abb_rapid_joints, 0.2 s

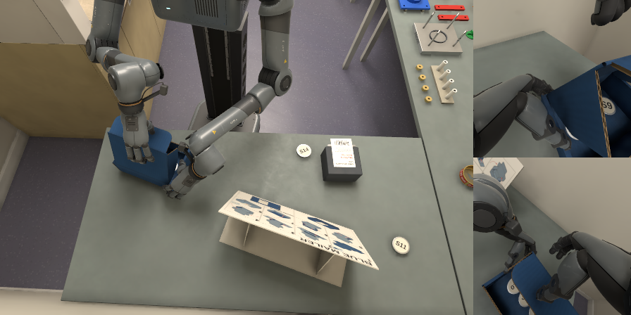R joints 27 24 -41 119 17 -96 43, 510 -37 238, -10 -3 -99, 97 23 -10, 73, tips 17 2 124, 28 92 125, 6 92 125, -17 92 121. L joints 17 16 -28 89 46 -64 30, 536 17 71, -38 -53 -75, -92 25 29, 91, tips 18 7 123, 28 -100 125, 6 -100 125, -17 -100 121. Torso joints 733. Base. Camera 826 331 1020, -40 -12 -91, -26 97 -1
T_ROB_R: MoveAbsJ [26.7,23.5,-41.2,119.2,16.6,-95.6,43.3], vmax, fine, tool0;
T_ROB_R: g_MoveTo 73.3;
T_ROB_R: Set_thumb [16.8,2.0,123.9];
T_ROB_R: Set_index [27.7,91.9,124.8];
T_ROB_R: Set_middle [5.6,91.6,125.0];
T_ROB_R: Set_ring [-16.6,92.0,121.2];
T_ROB_L: MoveAbsJ [17.0,16.1,-28.0,89.2,45.9,-64.2,30.2], vmax, fine, tool0;
T_ROB_L: g_MoveTo 90.9;
T_ROB_L: Set_thumb [17.9,7.4,123.4];
T_ROB_L: Set_index [28.4,-99.9,125.0];
T_ROB_L: Set_middle [5.6,-100.1,124.7];
T_ROB_L: Set_ring [-17.3,-99.6,120.9];
Set_torso [733.1];
Set_base [0.0,0.0,0.0];

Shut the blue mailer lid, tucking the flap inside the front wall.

T_ROB_R: MoveAbsJ [23.8,23.7,-43.3,120.1,15.1,-95.5,44.3], vmax, fine, tool0;
T_ROB_R: g_MoveTo 69.9;
T_ROB_R: Set_thumb [16.8,3.0,123.9];
T_ROB_R: Set_index [27.7,89.9,124.8];
T_ROB_R: Set_middle [5.6,89.6,125.0];
T_ROB_R: Set_ring [-16.6,90.0,121.2];
T_ROB_L: MoveAbsJ [17.4,16.1,-28.1,88.7,45.9,-64.6,30.4], vmax, fine, tool0;
T_ROB_L: g_MoveTo 89.6;
T_ROB_L: Set_thumb [15.9,5.6,123.4];
T_ROB_L: Set_index [28.0,-99.2,125.0];
T_ROB_L: Set_middle [5.6,-100.3,124.7];
T_ROB_L: Set_ring [-17.0,-99.5,120.8];
Set_base [-0.1,0.0,0.0];
